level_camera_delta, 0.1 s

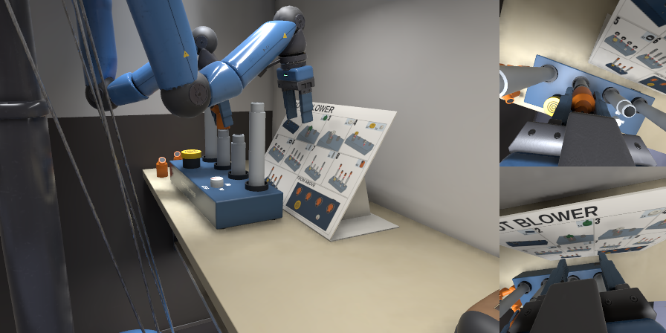R 128 93 930, 16 98 13, 44 5 -90, 60. L -75 121 1039, 22 96 15, 58 0 -82, 37. Base. Camera 330, 0 24 97, 100 -1 0

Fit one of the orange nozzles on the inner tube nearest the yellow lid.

R500500500 L500512500500500500494 B500500500
